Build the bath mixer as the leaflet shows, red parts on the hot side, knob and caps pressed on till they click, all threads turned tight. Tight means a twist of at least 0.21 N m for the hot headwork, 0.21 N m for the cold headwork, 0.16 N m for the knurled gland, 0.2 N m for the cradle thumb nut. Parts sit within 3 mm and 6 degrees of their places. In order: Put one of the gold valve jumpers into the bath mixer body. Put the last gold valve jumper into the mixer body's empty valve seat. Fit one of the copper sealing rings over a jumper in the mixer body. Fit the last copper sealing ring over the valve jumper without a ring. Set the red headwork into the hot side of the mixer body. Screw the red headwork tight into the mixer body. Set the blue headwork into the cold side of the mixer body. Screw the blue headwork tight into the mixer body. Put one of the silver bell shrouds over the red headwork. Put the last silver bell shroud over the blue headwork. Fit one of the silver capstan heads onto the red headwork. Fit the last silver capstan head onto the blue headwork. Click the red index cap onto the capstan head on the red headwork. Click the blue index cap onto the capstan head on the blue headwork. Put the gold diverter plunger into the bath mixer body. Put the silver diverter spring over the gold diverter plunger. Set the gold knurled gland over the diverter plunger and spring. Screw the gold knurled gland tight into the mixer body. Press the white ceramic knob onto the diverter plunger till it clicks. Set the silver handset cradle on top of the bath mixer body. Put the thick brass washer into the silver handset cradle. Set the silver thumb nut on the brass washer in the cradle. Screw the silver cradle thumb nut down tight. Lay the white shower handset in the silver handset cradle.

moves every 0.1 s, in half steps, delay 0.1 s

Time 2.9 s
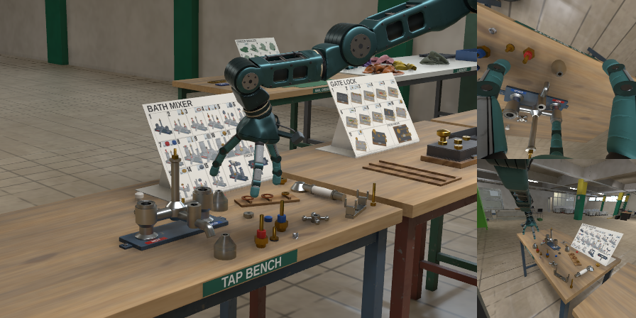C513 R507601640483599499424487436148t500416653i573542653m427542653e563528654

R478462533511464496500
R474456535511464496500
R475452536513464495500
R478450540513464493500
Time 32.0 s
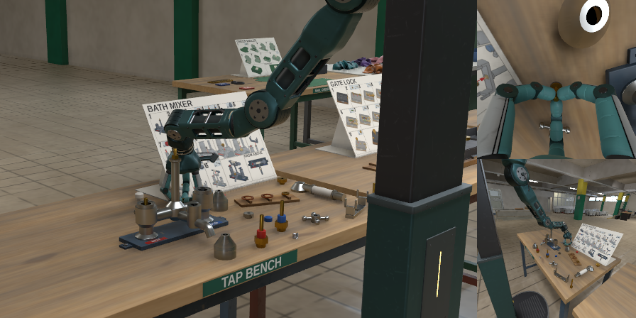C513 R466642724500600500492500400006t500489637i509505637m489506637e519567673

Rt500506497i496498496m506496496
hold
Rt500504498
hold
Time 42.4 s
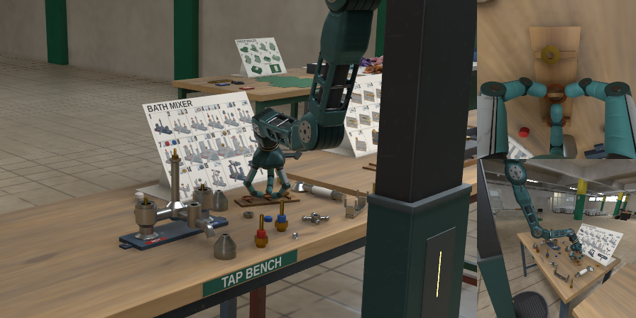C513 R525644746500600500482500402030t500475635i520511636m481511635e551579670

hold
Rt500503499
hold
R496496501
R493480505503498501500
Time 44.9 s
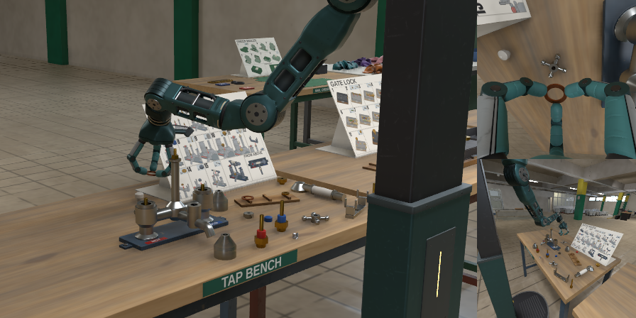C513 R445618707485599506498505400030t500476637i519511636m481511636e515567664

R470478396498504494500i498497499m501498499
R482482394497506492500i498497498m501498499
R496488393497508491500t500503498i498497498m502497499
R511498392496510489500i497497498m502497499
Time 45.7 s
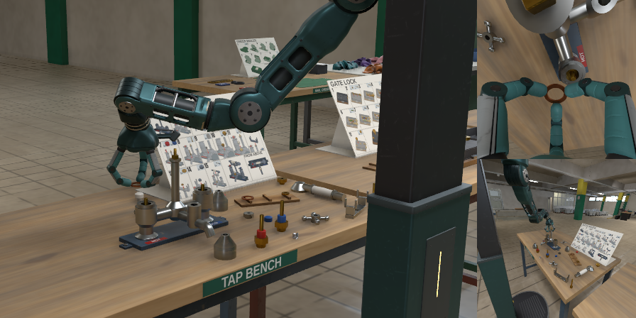C513 R443615665497600502485502401030t500476636i519511636m481511637e509564647

R514538493496504495500i498497499m501497499
R504520501497502499500i498497499m501497499
Ri498497499m501497499
Ri498497498m502497498
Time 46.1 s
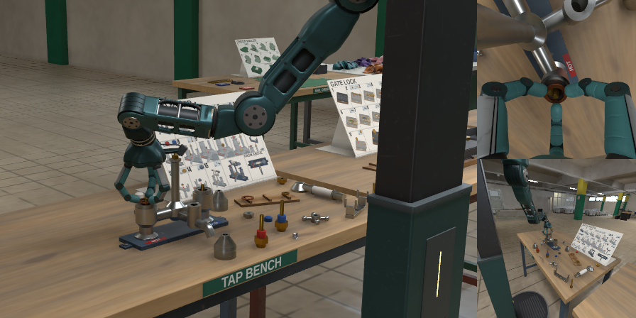C513 R448623661500600500482500402030t500476636i519511636m481511637e510566646

R500498500i498497498m502497498
Ri498497498m502497498
Ri498497499m502497499
R500502500i498497499m502497499
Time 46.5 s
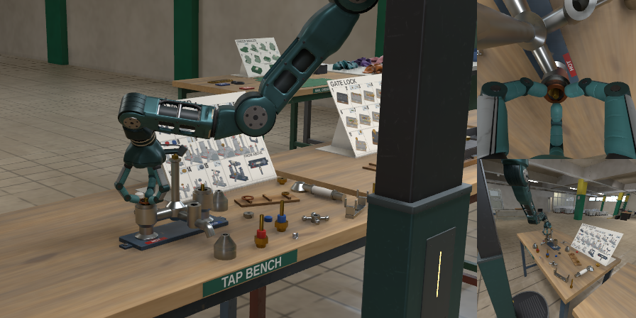C513 R448623661500600500482500402030t500476636i519511636m481511637e511566646

R500504500i498497499m502497499
Ri498497498m502497498
Ri498497498m502497498
Ri498497498m502497498
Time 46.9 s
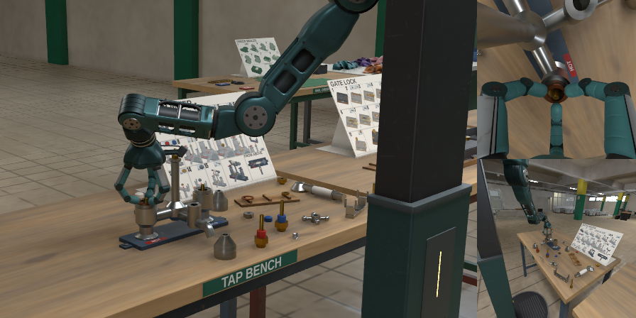C513 R448623661500600500482500402030t500476636i519511636m481511637e511566646

Ri498497498m502497498
Ri498497498m502497498
Rt500502499i498497498m502497498
R501500502i498497498m502497498
R501502502i498497498m502497498
Ri498497498m502497498
R500502500i498497498m502497498
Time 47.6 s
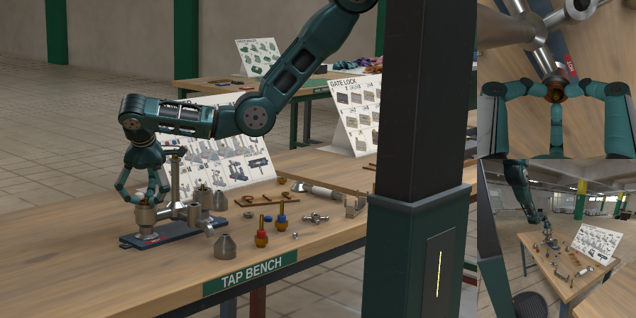C513 R448623662500600500482500402030t500476636i519511636m480511637e511566646

Ri498497499m502497498
Ri498497499m502497498
Ri498497499m502497499
Ri499498499m502498499
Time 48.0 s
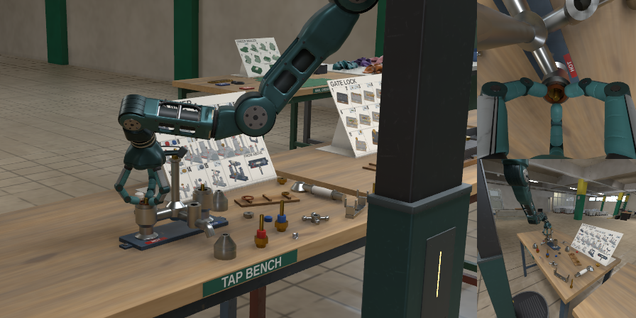C513 R448624662500600500482500402030t500476636i519511636m480511636e511566646

Rt500501500i500499500m501499500
Rt500499500i501500500m499500500
Rt500498500i501501500m499501500
Rt500497500i502501500m498501500
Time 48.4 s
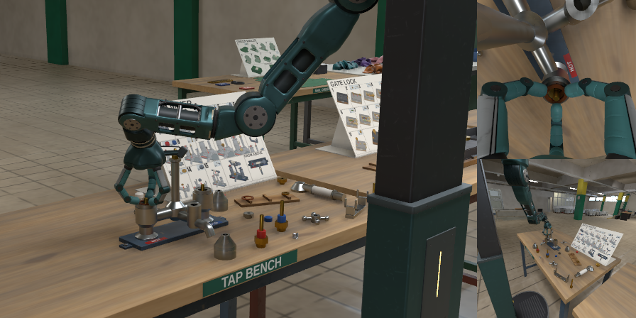C513 R448623662500600500482500402030t500476636i520511636m480511637e511566646

Rt500494500i506504500m494504500
hold
Rt500497500
hold
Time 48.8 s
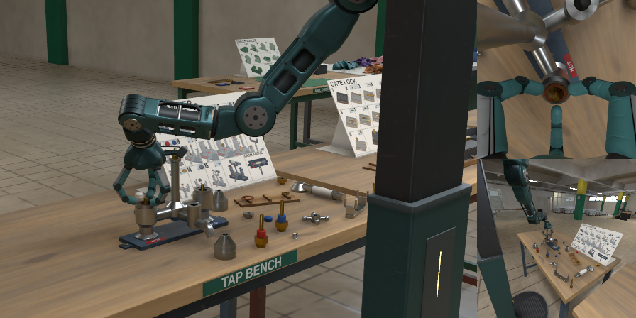C513 R448623662500600500482500402042t500470636i525514636m475514637e511566646

hold
R497476503499500503500
R491452512499500504500
R477438536498502513500
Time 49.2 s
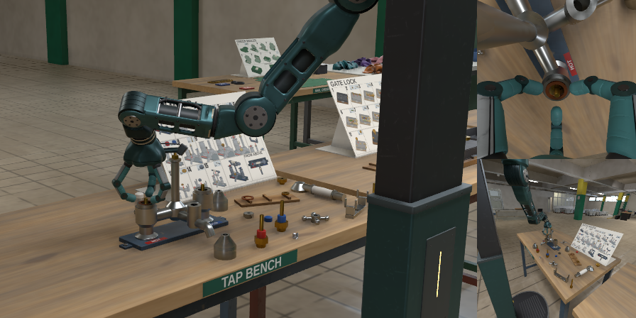C513 R447620662499600500482499402044t500470636i526515636m474515637e511566646

R466434559497502520500
R468440583495500523500
R477450597495498523500
R494464608497496520500
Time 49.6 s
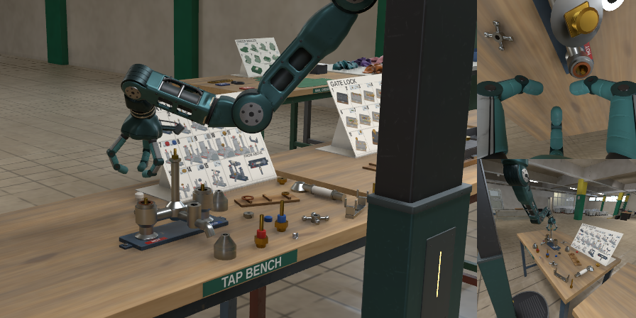C513 R441607676485599497482494402044t500470636i526515636m474515637e510565652

R507476612497496516500
R522488611498494513500
R534498609500494513500
R547508604501496510500
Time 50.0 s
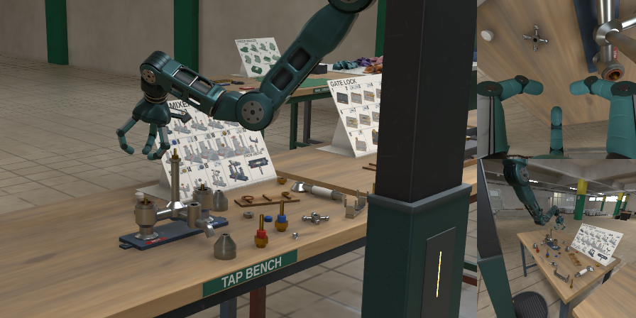C513 R442603699474596494487490401044t500470636i526515636m474515637e513566663

R556514599501496508500
R562520593502496506500
R569526588502496506500
R577530579
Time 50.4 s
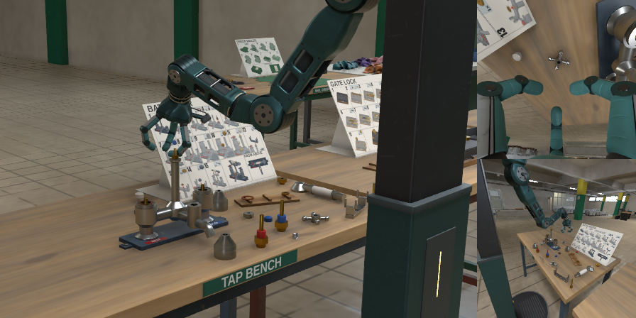C513 R454606719469595494490490401044t500470636i526515636m474515637e522569671

R583534573501498504500
R586538565
R588542558503500501500
R591548549
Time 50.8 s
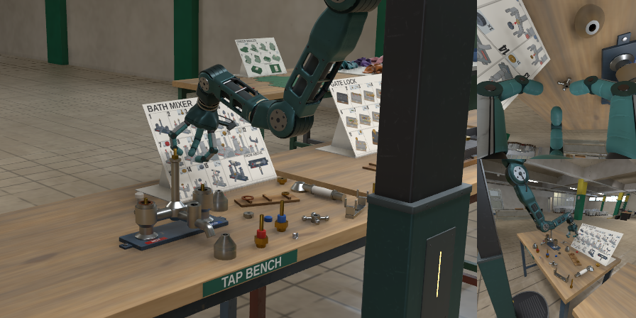C513 R472614734467594493492490401044t500470636i526515636m474515637e533573675

R594554539500502500500
R595558528498504501500
R593562518496504499500
R591568506494504496500
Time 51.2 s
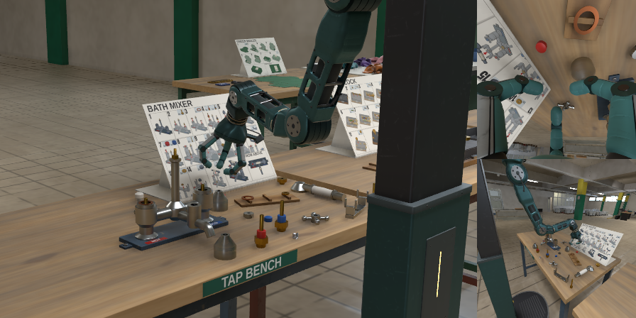C513 R491625742467594493490489401044t500470636i526515636m474515637e544577674

R586570497492506494500
R573564491492508494500
R556552491494506494500
R532530493
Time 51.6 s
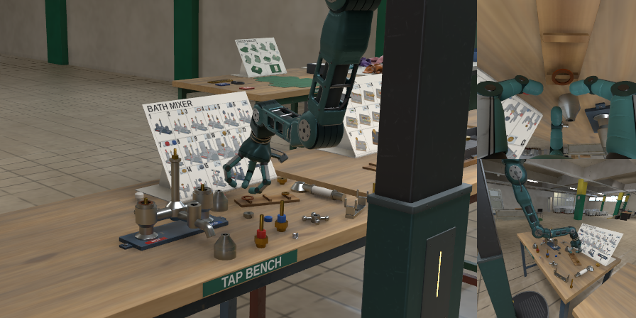C513 R508639741469594489486484402044t500470636i526515636m474515637e551579671

R510510499499502498500
hold
hold
R499500498502500493500
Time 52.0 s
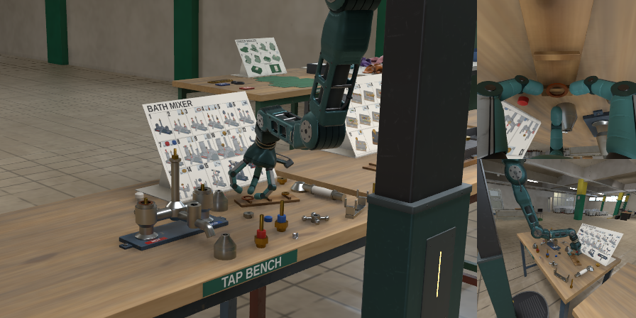C513 R511642741470595488484483403044t500470636i526515636m474515637e552579670

R499498498506500487500
R497496499508500480500
R497498499508500476500
R495498498510500473500
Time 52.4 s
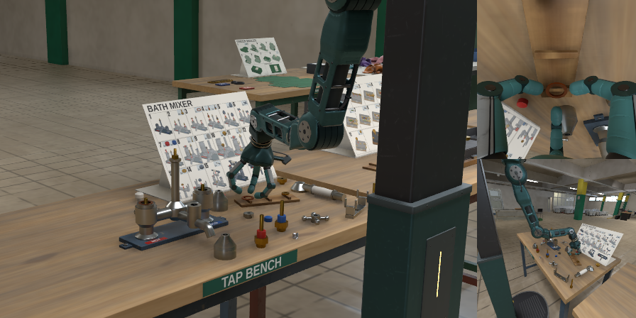C513 R511641741480598492483489402044t500470636i526515636m474515637e551579670

R497498497510500473500
R497498499509500478500
R500498500507500483500
hold
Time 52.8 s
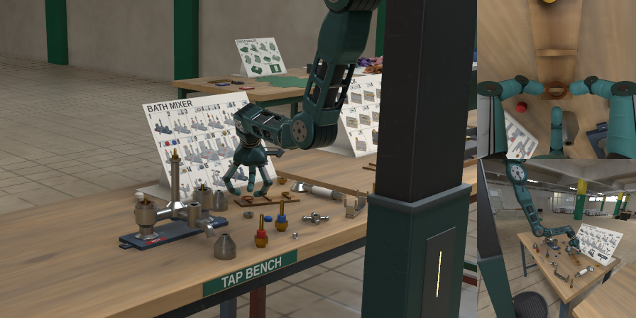C513 R511641741498600499482499402044t500470636i526515636m474515637e547579670

hold
R500500500
hold
R500502500
R497514499
R497524499
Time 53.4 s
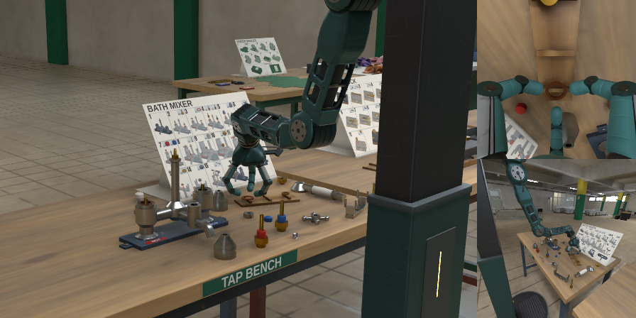C513 R511641740500600500482500402044t500470636i526515636m474515637e546579670

R499518498
R500506500
hold
hold
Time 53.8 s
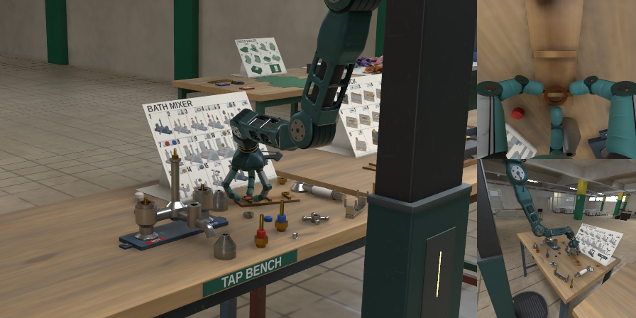C513 R511644740500600500482500402044t500470636i526515636m474515637e546578670

Rt500506500i496498500m505497500
hold
Ri496498500
Rt500503500i496498500m505497500
Rt500502500i496498500m505497500
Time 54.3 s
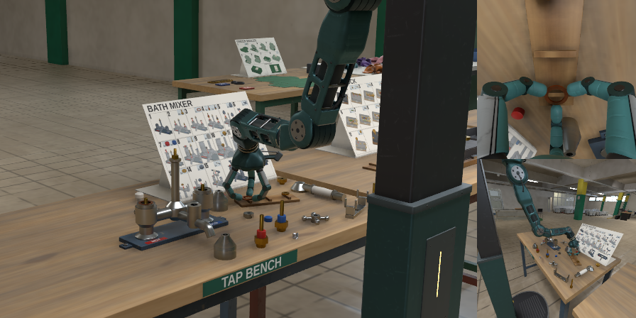C513 R511644740500600500482500402034t500475636i522513636m478512637e546578670

Rt500503500i496498500
Rt500499499i498499499m502499498
Rt500501498i496498497m504498496
hold
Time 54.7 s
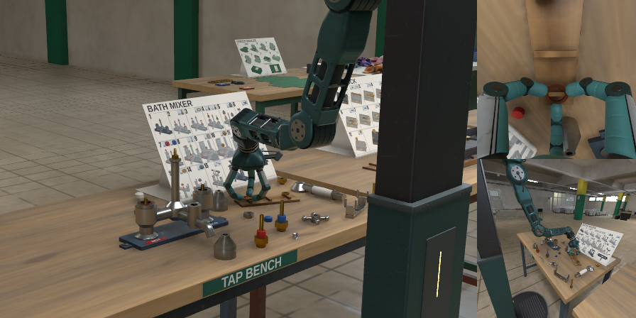C513 R511644740500600500482500402030t500476636i521512637m481511637e546578670

Rt500503499i495497498m504497498
Rt500502500i497498499m503498500
hold
Rt500503499i496497498m503498498
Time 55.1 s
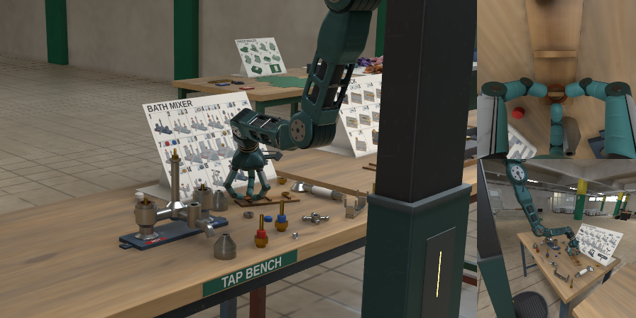C513 R511644740500600500482500402030t500476636i520512636m481511636e546578670

R500490500i496497498m504497498
R499470498500502500500i496497498
R488448485500504500500i497497498m503497498
R477434464500506500500t500502499i497498498m503498498
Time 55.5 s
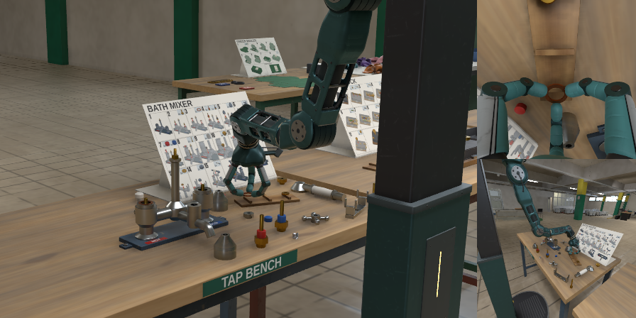C513 R510640740500600500481500402029t500476636i520512636m481511637e546579670

R466432444499506498500i497497498m503498498
R459440432499504498500t500503499i497497498m503497498
R452450424i496497498m504497498
R449458420i496496498m504497498
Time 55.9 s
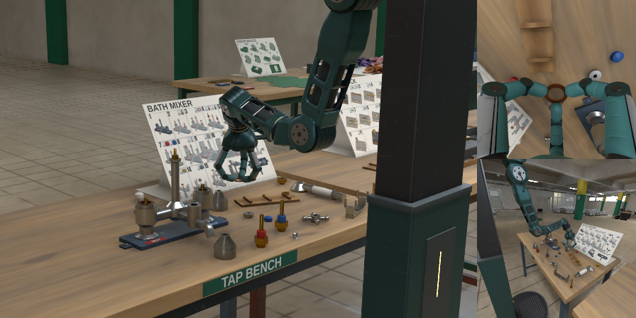C513 R503627728500600501477501403029t500476636i520512636m481511637e545580665

R448464419i496496497m504497497
R448470419497498499500t500503498i496496497m504497497
R445476415498496501500i496496497m504497497
R442480414498494501500i496496497m504496497
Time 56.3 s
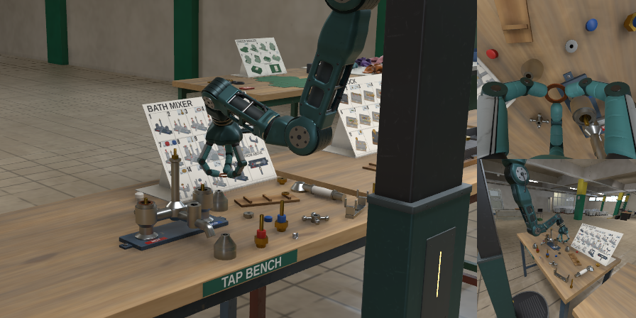C513 R492619711501600500478500402029t500476636i520511636m481511637e543580660

R446490419i496496497m504496497
R452500430498496501500i496496497m503496497
R466514451498496501500i497496497m503496497
R483528474t500502499i498497499m502497499
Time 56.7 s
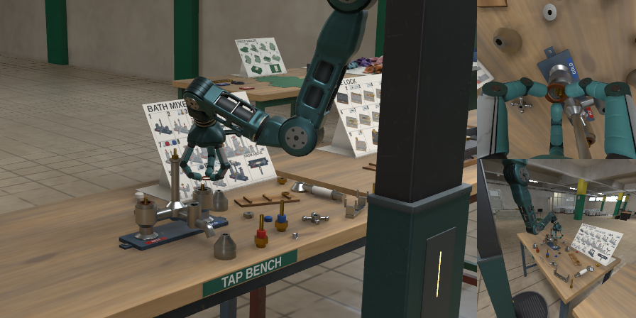C513 R482618695500600500482500402029t500476636i520511636m481511637e538579656

R495530491i498497499m502497499
Ri498497499m502497499
R501504502i498497498m502497498
Ri498497498m502497498
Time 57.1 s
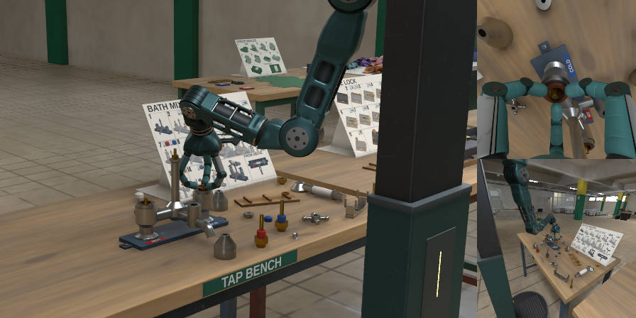C513 R480622693500600500482500402029t500476636i520512637m481511637e538579655

Ri498497498m502497498
Ri498497498m502497498
R500502500i498497499m502497499
Ri498497499m502497499
R500502500i498497499m502497499
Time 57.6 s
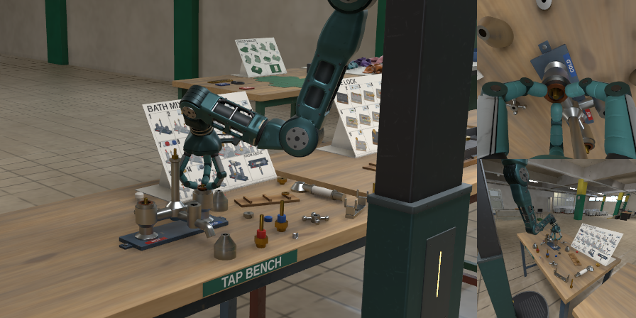C513 R480623693500600500482500402029t500476636i520512636m481511637e538579655

Ri498497498m502497498
Ri498497498m502497498
Ri498497498m502497498
Ri498497498m501497498
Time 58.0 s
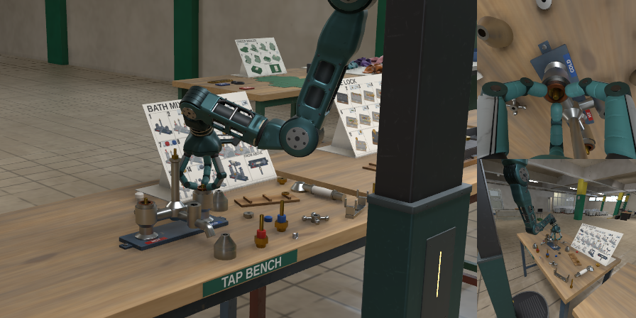C513 R480623693500600500482500402029t500476636i520512636m481511637e538579655

Ri498497498m501497498
R500502500i498497499m502497499
Ri498497499m502497499
R500502500i498497499m502497499
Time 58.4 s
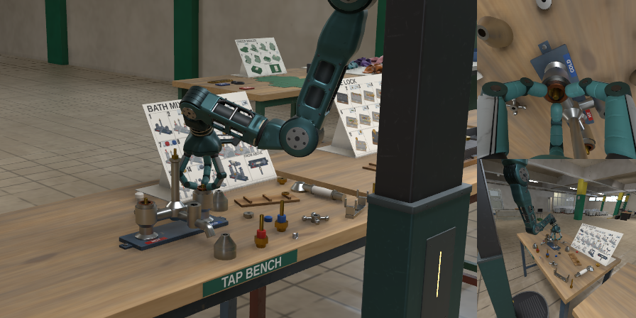C513 R480623693500600500482500402029t500476636i520512636m481511637e538579655

R500502500i498497498m502497498
Ri498497498m502497498
Ri498497498m502497498
Ri498497499m501497499
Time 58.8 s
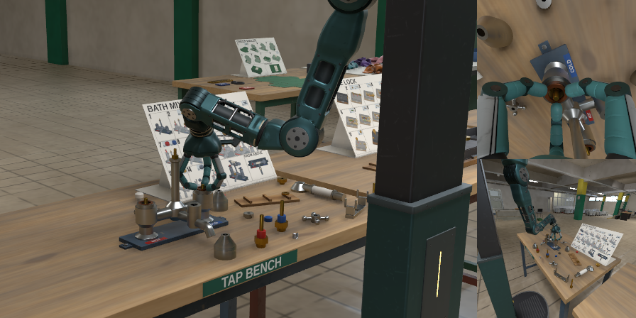C513 R480623693500600500482500402029t500476636i520512636m481511637e538579655

Rt500501499i499498499m501499499
Rt500499500i499500500m501500500
Ri501501500m499501500
Rt500498500i502501500m498501500
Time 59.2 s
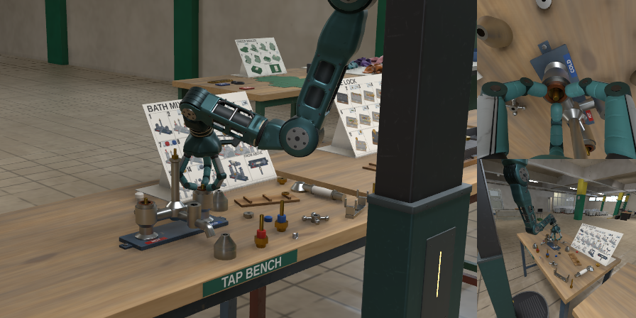C513 R480623693500600500482500402030t500476636i520511636m481511637e538579655

Rt500496500i504502500m495503500
Rt500494500i506503500m493504500
Rt500496500
hold
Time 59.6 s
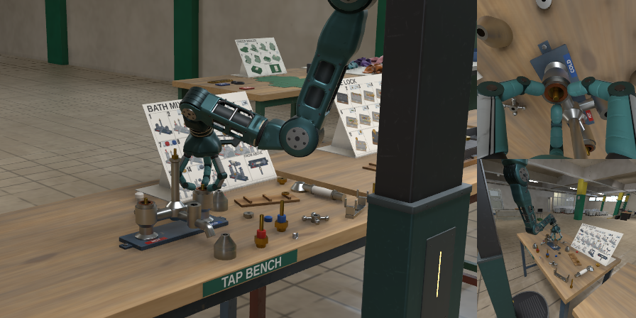C513 R480623693500600500482500402040t500471636i524514636m476514637e538579655

hold
hold
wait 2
R500480500
R500464500
